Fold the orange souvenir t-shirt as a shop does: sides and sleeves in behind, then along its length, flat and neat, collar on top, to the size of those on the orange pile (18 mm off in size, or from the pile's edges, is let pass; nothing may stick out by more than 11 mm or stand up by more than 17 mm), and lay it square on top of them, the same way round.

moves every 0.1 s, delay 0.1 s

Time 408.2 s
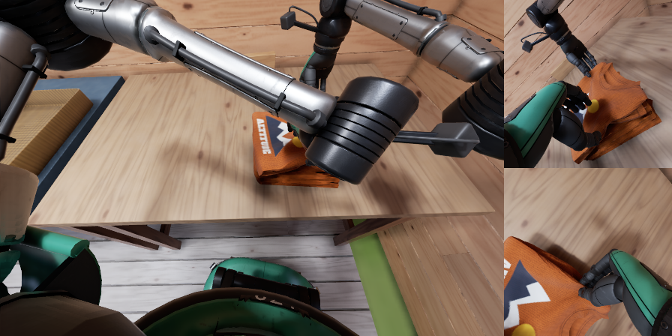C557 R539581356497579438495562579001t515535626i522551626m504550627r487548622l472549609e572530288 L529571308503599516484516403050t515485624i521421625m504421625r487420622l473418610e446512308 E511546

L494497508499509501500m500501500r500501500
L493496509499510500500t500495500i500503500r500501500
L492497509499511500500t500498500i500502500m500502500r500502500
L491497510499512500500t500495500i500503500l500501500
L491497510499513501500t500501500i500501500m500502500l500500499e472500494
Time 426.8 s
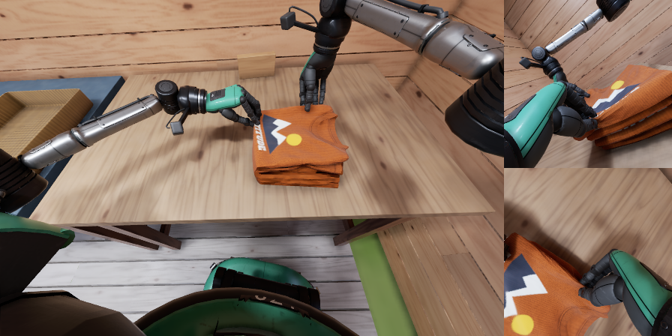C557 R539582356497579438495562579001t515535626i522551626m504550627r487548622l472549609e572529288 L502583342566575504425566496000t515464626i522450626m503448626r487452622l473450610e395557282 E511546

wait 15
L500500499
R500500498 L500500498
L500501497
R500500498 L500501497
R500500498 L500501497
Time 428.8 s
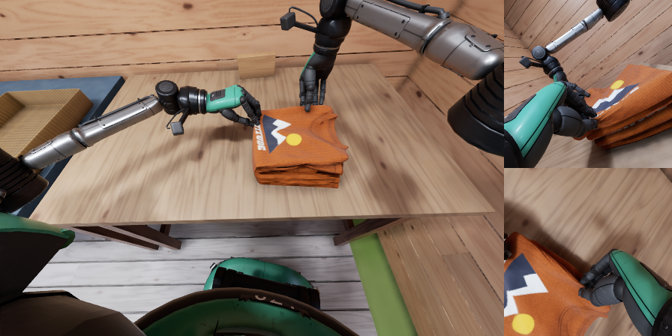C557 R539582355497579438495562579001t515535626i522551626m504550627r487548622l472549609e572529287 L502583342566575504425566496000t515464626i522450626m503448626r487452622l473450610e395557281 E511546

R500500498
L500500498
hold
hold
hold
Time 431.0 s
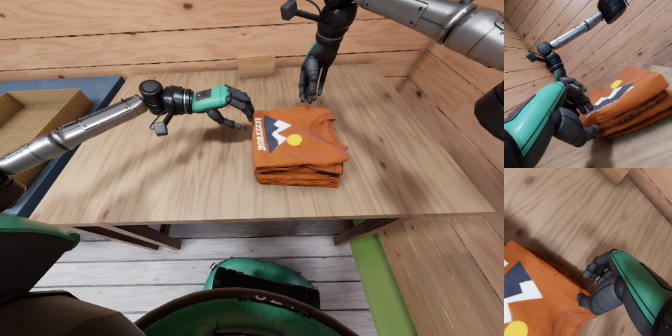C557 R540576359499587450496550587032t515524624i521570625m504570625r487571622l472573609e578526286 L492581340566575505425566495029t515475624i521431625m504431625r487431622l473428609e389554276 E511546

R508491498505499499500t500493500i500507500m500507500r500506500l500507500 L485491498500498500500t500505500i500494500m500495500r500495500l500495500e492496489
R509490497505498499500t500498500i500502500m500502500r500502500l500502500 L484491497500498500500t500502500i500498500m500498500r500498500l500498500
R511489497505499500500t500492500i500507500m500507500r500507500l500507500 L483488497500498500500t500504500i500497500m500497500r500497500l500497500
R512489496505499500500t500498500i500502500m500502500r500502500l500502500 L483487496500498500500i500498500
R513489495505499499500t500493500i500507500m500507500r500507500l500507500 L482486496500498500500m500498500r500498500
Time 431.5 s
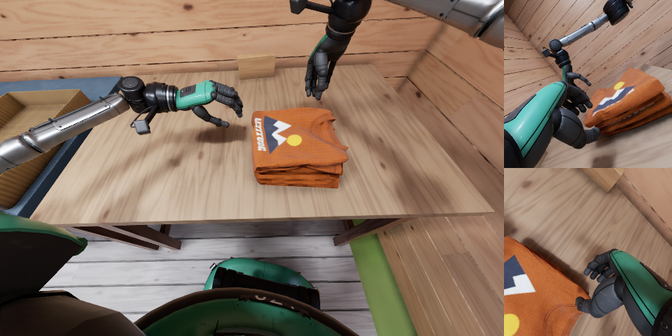C557 R545572359501591458495542591047t515516624i521578625m504578625r487578622l472581610e586524282 L484576339565575507425566492039t515480624i521426625m504426625r487426622l473423609e385550271 E511546

R513489494505498499500t500490500i500510500m500510500r500510500l501507500 L482486496500498500500
R509492496 L488491497
R504496498
Rl500502499 L500500500
Rl500503499
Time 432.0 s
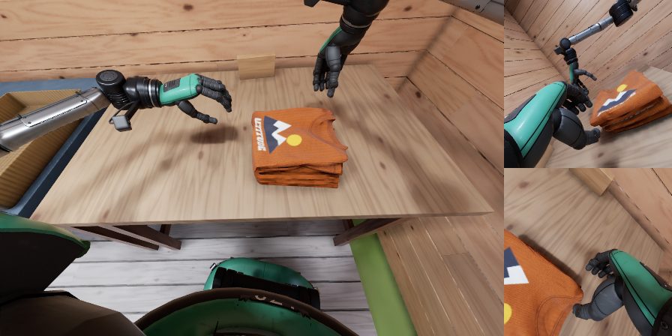C557 R548569357502593463493537592067t515506624i521588625m504588625r487588622l473588609e592523280 L479573339565575509425566491041t515481624i521425625m504425625r487424622l473423609e382546267 E511546

hold
Rt500498500i500502500m500502500r500502500l500501500
R499501499499501500500l500501500
R498503499498501501500t500497500i500503500m500503500r500503500l500503499
R497504499497501501500
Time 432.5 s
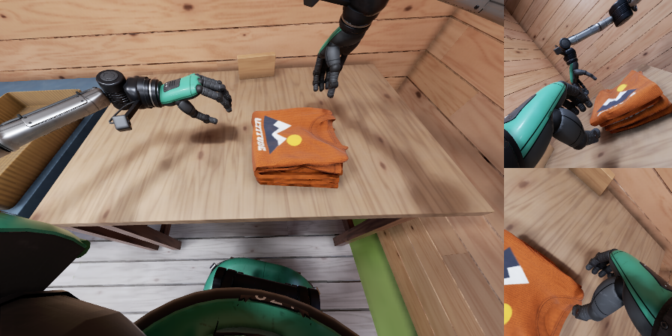C557 R548569357502592461494539592071t515504624i521590625m504590625r487590622l472592608e591523280 L479573339565575508425566491041t515481624i521425625m504425625r487424622l473423609e382546267 E511546

R497504499496501501500t500496500i500504500m500504500r500504500l500504498
R497504498495501501500
R498505497495502501500t500496500i500504500m500504500r500504500l500503499
R497506497495502501500t500495500i500504500m500504500r500504500l499505498
R497507497495502502500i500504500m500504500r500504500
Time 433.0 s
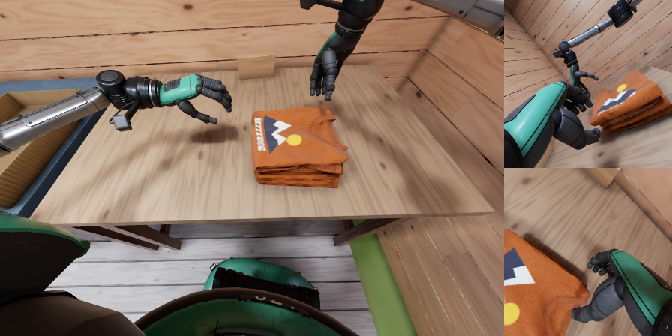C557 R546572356499589454495546589082t515499624i521595625m504595625r487595622l473595607e588525282 L479573339565575508425566491041t515481624i521425625m504425625r487424622l473423609e382546267 E511546

R497508496494502502500t500494500i500505500m500506500r500506500l499506497
R498509495494502502500t500497500m500504500r500504500l500503498
R498510495493502502500t500494499i500503500m500507500r500507500l500505497
R499510495494502502500t500497500i500503500m500504500r500504500
R499511494495502501500t500495499i500505499m500505500r500505500l499506497
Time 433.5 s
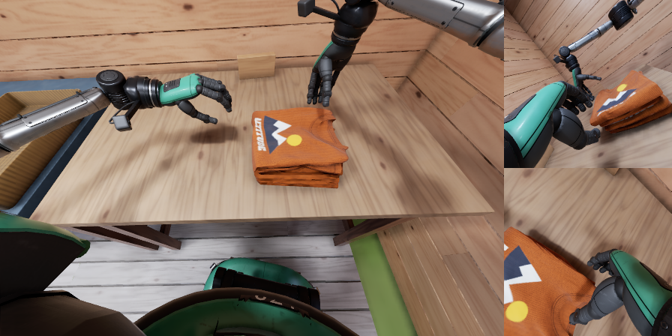C557 R545576353494583445497555583096t515491624i521602625m504603625r487604622l473599605e585528283 L479573339565575508425566491041t515481624i521425625m504425625r487424622l473423609e382546267 E511546

R499512493i500504499l499506497
R499513492
R500513492
R500512491e509502497
R500508492
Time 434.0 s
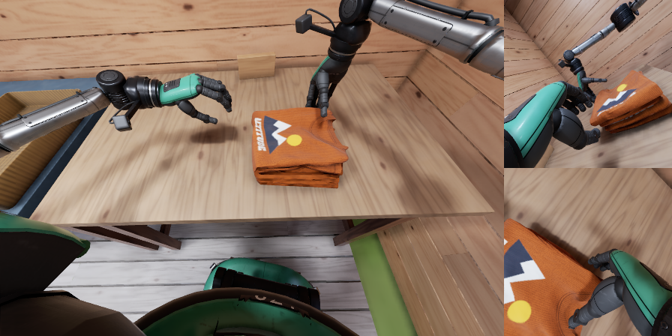C557 R545583349494582443497557582096t515488623i521605624m504606625r487607622l472604602e588530282 L479573339565575508425566491041t515481624i521425625m504425625r487424622l473423609e382546267 E511546

R500503493
R500500494
R500500494
R501500494
R500500495
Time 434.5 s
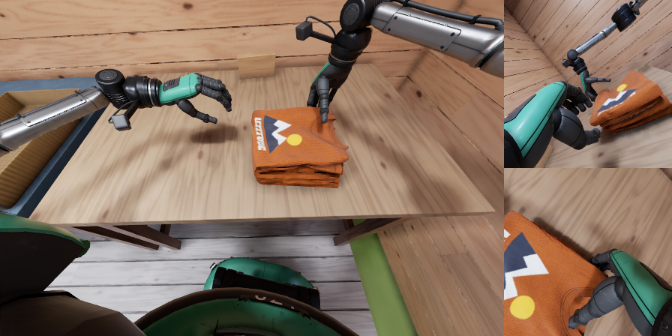C557 R545583346493582443497557582096t515488623i521605624m504606625r487607622l472604602e592530280 L479572338565575508425566491041t515481624i521425625m504425625r487424622l473423609e382546267 E511546

R500500496
R500500496
Rm501500500
R500500497
hold
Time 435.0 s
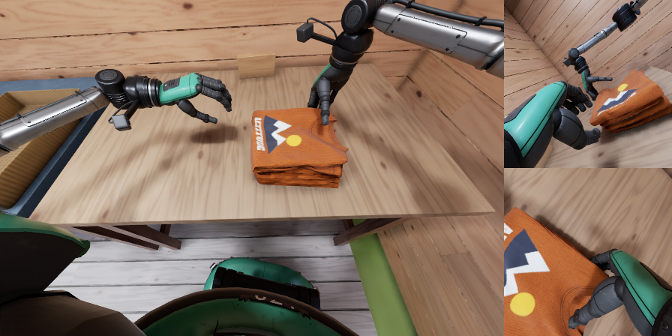C557 R545583345493582443498557582096t515488623i521606624m504607625r487607622l472604602e593530279 L479572338565575508425566491041t515481624i521425625m504425625r487424622l473423609e382546267 E511546

hold
Rm500499500
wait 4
R500499501m500499501
R500499504
R500498506
R500498508
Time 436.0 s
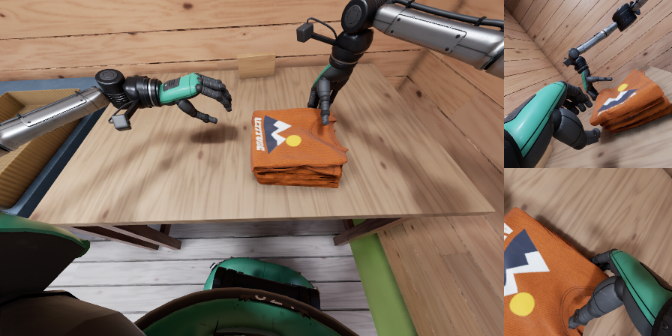C557 R545583345494582443497557582096t515488623i521605624m504606626r487607622l472604602e592530280 L479572338565575508425566491041t515481624i521425625m504425625r487424622l473423609e382546267 E511546

R500496508
R500495508m500501499
R500493508
R501492507502499500500
R501487506504497500500
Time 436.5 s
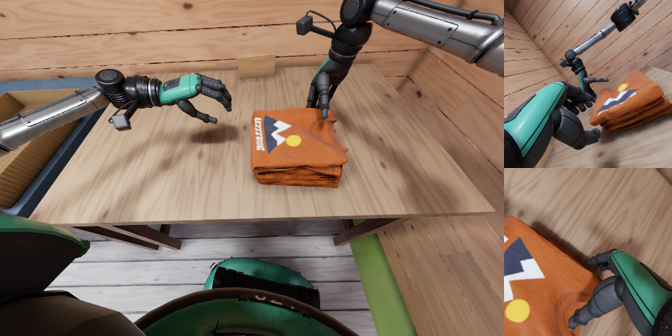C557 R545581350493582443497557582096t515488623i521605624m504606625r487607622l472604602e588529282 L479572338565575508425566491041t515481624i521425625m504425625r487424622l473423609e382546267 E511546

R501482505507496499500
R501478504508495499500
R502478503508495498500
R503482501508494499500
R504486501509494499500e513491491
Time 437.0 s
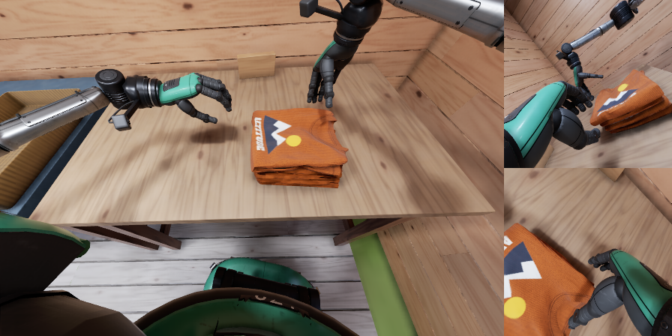C557 R546572352499588453492547588096t515488623i521605624m504607625r487607622l472604602e591525280 L479572338565575508425566491041t515481624i521425625m504425625r487424622l473423609e382546267 E511546

R505492499510492500500
R507496498510490501500
R508499498510489502500
R510499498510490502500
R511499498510491502500
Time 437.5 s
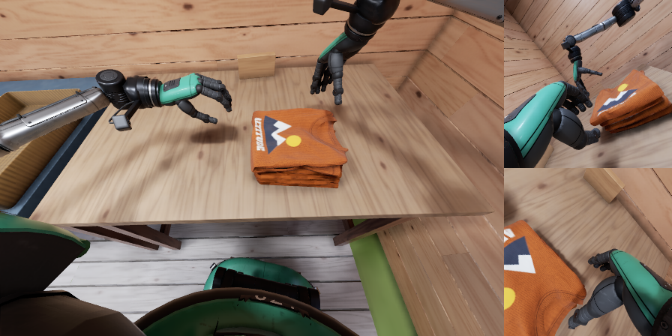C557 R549570353504595469477531592096t515488623i521605624m504607625r487607622l472605602e600525274 L479573338565575508425566491041t515481624i521425625m504425625r487424622l473423609e382546267 E511546

R511499498509492501500
R511500498508492501500
R510500498507493501500
R509500498506495501500
R507499498504496501500
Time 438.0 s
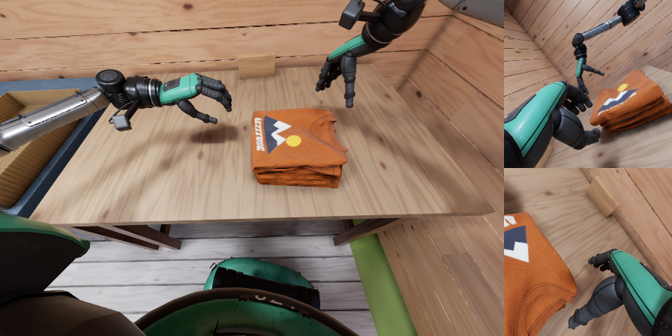C557 R555570352506599484464517592096t515488623i521605624m504607625r487607622l472605602e608527267 L479573338565575508425566491041t515481624i521425625m504425625r487424622l473423609e382546267 E511546

hold
R501500500501499500500
hold
R500500500
hold
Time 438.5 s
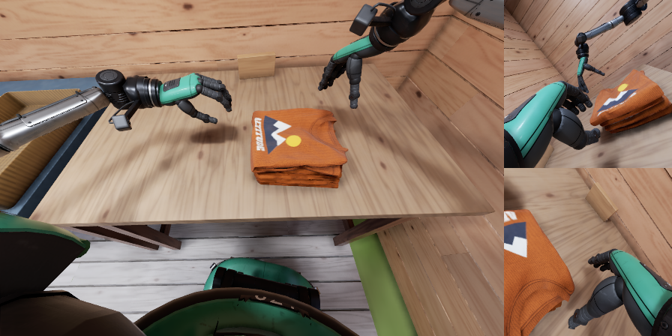C557 R556570352506599487461514591096t515488623i521605624m504607625r487607622l472605602e609528266 L479573338565575508425566491041t515481624i521425625m504425625r487424622l473423609e382546267 E511546

Rt506503501i500503499
Rt534523502i501512494m500507499r500503499
Rt557554489i504527484m500525494r499512495l498504497
Rt554580469i505533477m500535487r497527486l494510493
Rt518590453m500535481r496531480l490517485
Rt488568460m500519487r497521485l490516485
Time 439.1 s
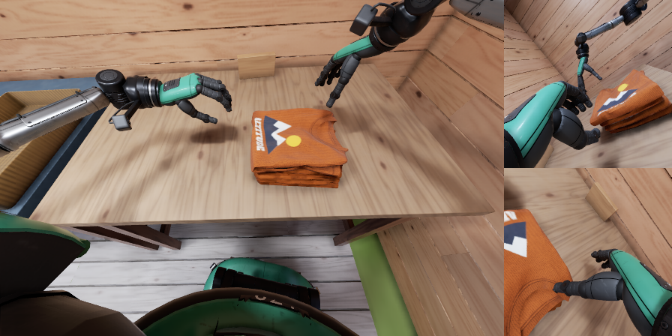C557 R556570352506599487461514591070t578550607i525633608m504636617r485626614l468610599e609528266 L479573338565575508425566491041t515481624i521425625m504425625r487424622l473423609e382546267 E511546

Rm500510491r498510491l494511488
Rt484513494i500500499m500506494r499506494l497504495
Rt491505499i500500499r499505495l499501498
R500500499500499501500t495503499i500500499 L503499499
R500501499501498502500i501505493 L507498497500499501500
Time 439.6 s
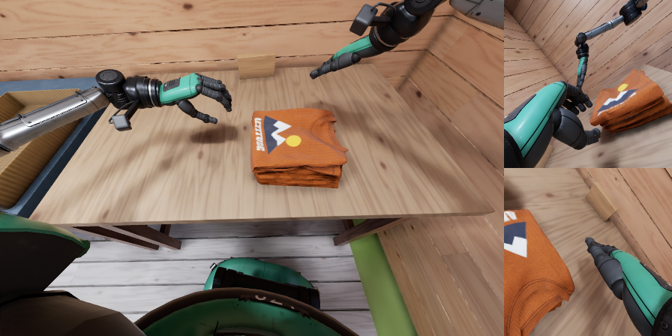C557 R556570352506599487461514591028t557603575i526638604m504653602r482644598l460623586e609528266 L479573338565575508425566491041t515481624i521425625m504425625r487424622l473423609e382546267 E511546

R500503498503497503500 L512497495499499502500
R500504497504496503500 L514496495499498502500
R501505497505495503500 L517496493500498502500
R500505497505494504500t501499500 L519495493500497502500
R501506497506493505500 L522495492500497503500
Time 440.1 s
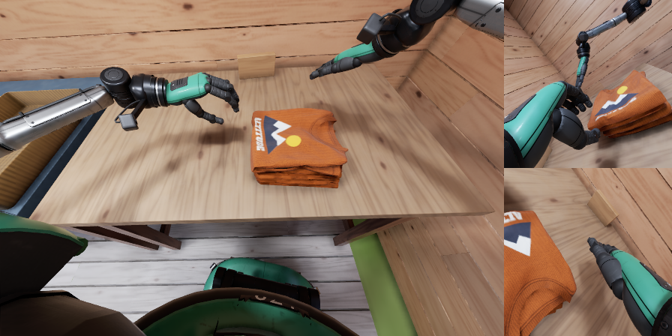C557 R556572351501600493455506589028t555604574i526641601m504654602r482645597l460623585e613531262 L486571336563577510423563488041t515481624i521425625m504425625r487424622l473423609e383546268 E511546

R500507497506492506500t501500500 L523495491499497503500
R501508496507492506500 L525495490499497503500m500501500r500501500
R500508496508492507500 L526495490499496503500i500501500
R501508496508492507500t499500500 L527495490500496503500
R501508496508491507500 L528495489500496503500e508495515
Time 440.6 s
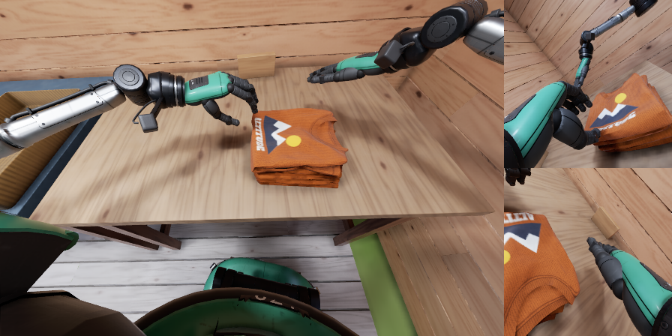C557 R555575350491599505443491582028t556604574i526641601m504654602r482645597l460623585e617537256 L498569332557581512421559483041t515481624i521425625m504425625r487425622l473423609e385546273 E511546

R501508496508491507500 L529497488499495504500t500499500
R500510496508491507500 L530498488499494503500
R501509496508491507500e505509489 L530499487499492502500
R500509496507491507500 L529500486499490502500
R501508497507492506500 L529500486500488502500
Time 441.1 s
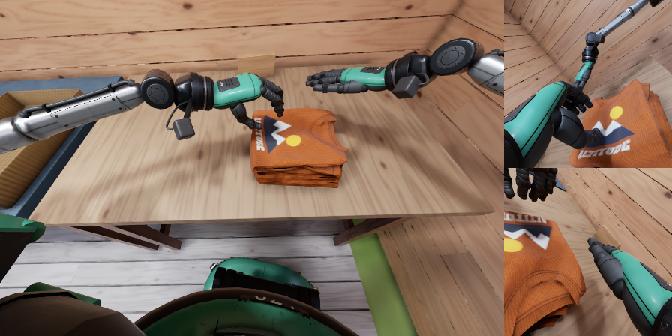C557 R555579349478596516433473569029t555604574i526641601m504654602r482645597l460623585e620542250 L512568326551584516420554474040t515481624i521426625m504426625r487425622l473423609e391545282 E511546

R500509497507492506500 L530501487500487501500
R501508497507492506500 L531501488500487500500
R501507497506493506500 L530501489499487500500
R500506497505494505500 L529501488500486501500
R500506498505494504500 L527502488500486501500
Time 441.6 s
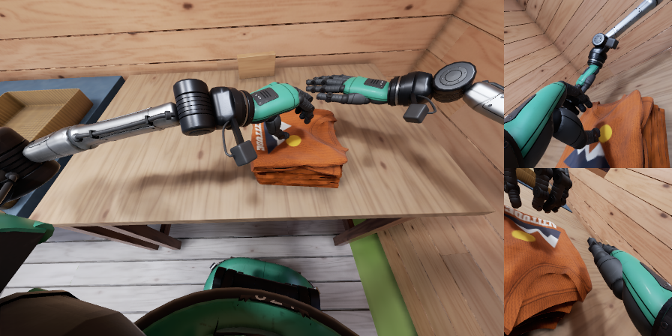C557 R555583347466591523428458556029t555604574i526641600m504654602r482645597l460623585e620549247 L527569320545586525426552457039t515480624i521426625m504426625r487425622l473423609e405558291 E511546

R500505498504495503500 L526502488500487501500
R500504498504496503500 L524503489500488501500
R500502499503497502500 L522503488500488501500
Ri500499500 L519504488500488501500
Ri500503496 L517504489500489500500
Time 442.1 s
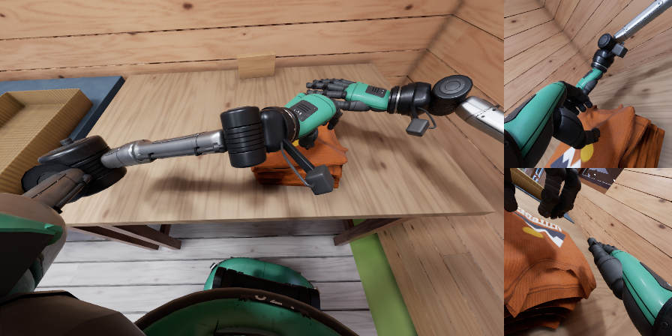C557 R555585347460587527427452548029t555604574i526641600m504654602r482645597l460623585e619552246 L539571314537586534437550441039t515480624i521426625m504426625r487425622l473423609e426569297 E511546

L515504490501490500500e532509503
L514505491501490499500e530507502
L513505491501491499500
L511506492501491500500
Ri500499500 L509505493501492500500
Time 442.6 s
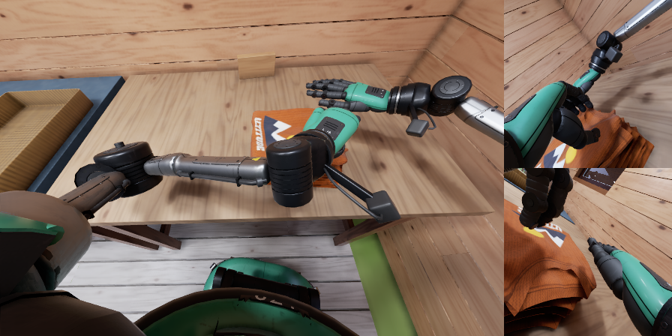C557 R555585347460588526427452548029t555604574i526641600m504654602r482645597l460623585e619552246 L546573310531586541449551431039t515480624i521426625m504426625r487425622l473423609e441573297 E511546

L508504494501493500500
Ri501503496 L507504494501494500500
L506503495501494500500
L505504495500495499500
L504502496500496499500
